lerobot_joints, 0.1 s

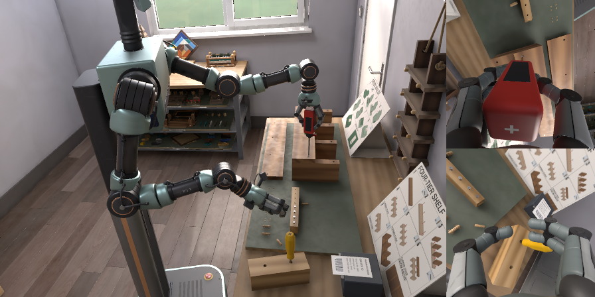R joints -23 7 123 -7 -53 56, 463 -288 1001, 73 -13 -67, 39 -72 57, 22, tips 0 -20 129, 12 19 131, -12 19 131. L joints 57 -11 44 -4 -100 -27, 672 123 1096, 3 -4 -100, -82 57 -5, 35, tips 0 25 144, 12 -28 146, -12 -28 147. Torso joints 887. Base. Camera 285 -1157 1784, 1 86 -51, 99 -7 -10
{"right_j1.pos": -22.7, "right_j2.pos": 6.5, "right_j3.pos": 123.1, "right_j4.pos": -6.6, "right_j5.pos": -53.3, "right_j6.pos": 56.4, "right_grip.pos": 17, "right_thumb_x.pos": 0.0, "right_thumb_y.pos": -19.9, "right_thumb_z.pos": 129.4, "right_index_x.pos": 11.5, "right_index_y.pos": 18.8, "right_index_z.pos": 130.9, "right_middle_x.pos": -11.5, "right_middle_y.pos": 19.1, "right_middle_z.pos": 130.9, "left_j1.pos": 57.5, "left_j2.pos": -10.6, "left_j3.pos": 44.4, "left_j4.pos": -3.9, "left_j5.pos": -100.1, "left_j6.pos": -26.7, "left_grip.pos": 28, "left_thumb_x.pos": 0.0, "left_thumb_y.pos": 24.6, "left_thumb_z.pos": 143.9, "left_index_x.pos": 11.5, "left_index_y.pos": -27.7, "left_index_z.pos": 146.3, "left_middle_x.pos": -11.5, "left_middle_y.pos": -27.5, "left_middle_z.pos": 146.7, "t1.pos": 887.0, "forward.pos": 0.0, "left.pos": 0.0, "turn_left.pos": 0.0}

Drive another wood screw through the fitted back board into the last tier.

{"right_j1.pos": -22.3, "right_j2.pos": 6.4, "right_j3.pos": 122.8, "right_j4.pos": -6.5, "right_j5.pos": -53.5, "right_j6.pos": 56.2, "right_grip.pos": 17, "right_thumb_x.pos": 0.0, "right_thumb_y.pos": -20.0, "right_thumb_z.pos": 129.4, "right_index_x.pos": 11.5, "right_index_y.pos": 19.1, "right_index_z.pos": 131.0, "right_middle_x.pos": -11.5, "right_middle_y.pos": 19.8, "right_middle_z.pos": 130.8, "left_j1.pos": 57.5, "left_j2.pos": -10.5, "left_j3.pos": 42.2, "left_j4.pos": -3.8, "left_j5.pos": -98.3, "left_j6.pos": -26.7, "left_grip.pos": 16, "left_thumb_x.pos": 0.0, "left_thumb_y.pos": -8.1, "left_thumb_z.pos": 128.2, "left_index_x.pos": 11.5, "left_index_y.pos": 2.6, "left_index_z.pos": 134.1, "left_middle_x.pos": -11.5, "left_middle_y.pos": -0.3, "left_middle_z.pos": 137.7, "t1.pos": 886.6, "forward.pos": 0.0, "left.pos": 0.0, "turn_left.pos": 0.0}
